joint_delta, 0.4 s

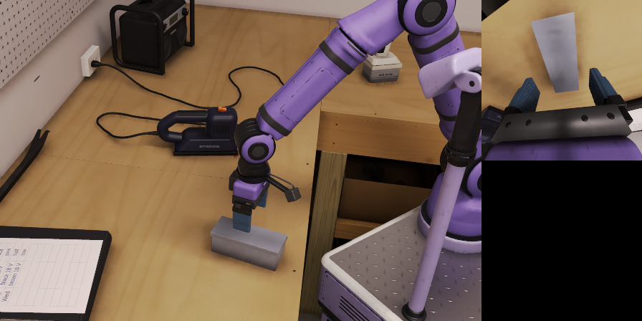R joints -70 26 -5 115 3 40 32, 445 421 121, 0 0 -100, -53 85 0, 86. Camera -393 1103 986, 66 -51 -56, -59 -81 5

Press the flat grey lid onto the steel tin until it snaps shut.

R499458499478492565507500
